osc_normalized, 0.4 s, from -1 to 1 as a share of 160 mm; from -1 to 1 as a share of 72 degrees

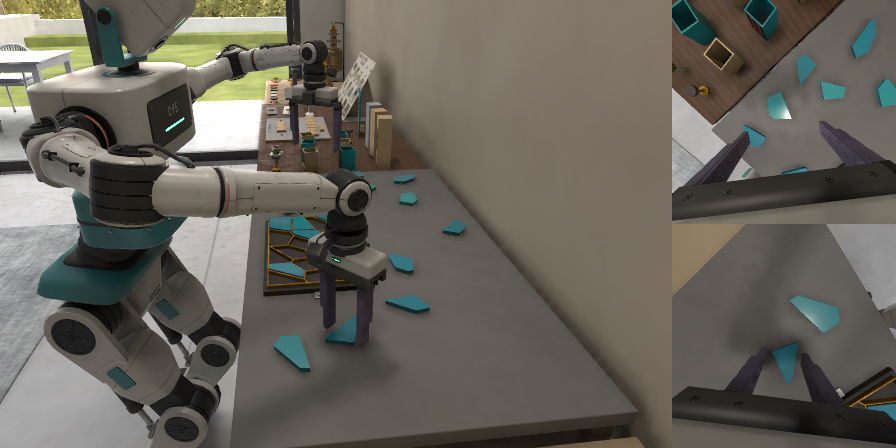R 530 -293 28, 0 0 -100, -82 57 0, 63. L 390 420 141, 0 0 -100, 93 -37 0, 128. Base. Camera 573 -956 568, -8 89 -45, 100 9 0

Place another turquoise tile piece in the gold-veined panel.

[-0.003, -0.001, -0.049, 0.000, 0.000, 0.000, 0.64, 0.000, 0.000, 0.000, 0.000, 0.000, 0.000, -1.00, 0.000, 0.000, 0.000]
